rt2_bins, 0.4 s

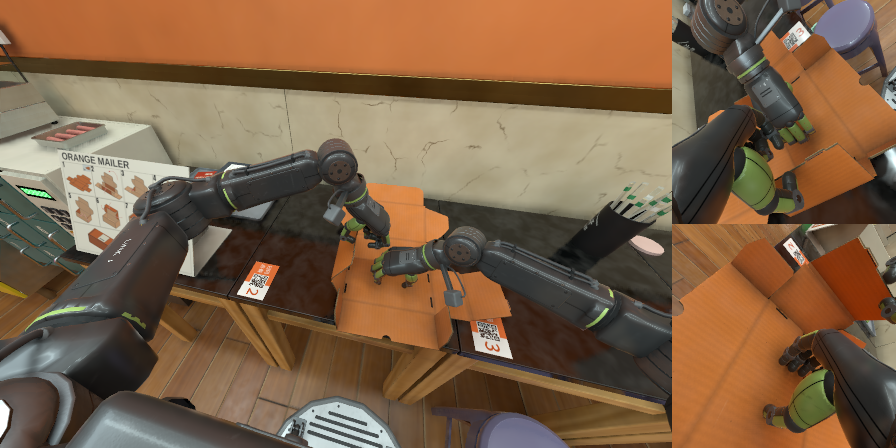R 451 -53 18, 15 2 -99, -1 100 1, 52, tips 16 14 124, 21 81 125, 4 80 125, -12 81 122, -27 83 109. L 455 40 140, 6 21 -98, -8 97 21, 19, tips 18 -20 106, 18 -65 108, 7 -44 73, -10 -41 61, -22 -39 57. Base. Camera 102 19 549, 70 17 -70, 23 -97 0

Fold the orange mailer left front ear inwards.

0 128 128 128 128 128 128 95 127 127 128 128 127 128 128 128 128 128 128 128 128 128 128 64 143 125 104 103 123 228 128 121 129 128 128 128 128 128 128 128 128 130 128 128 129 128 128 128
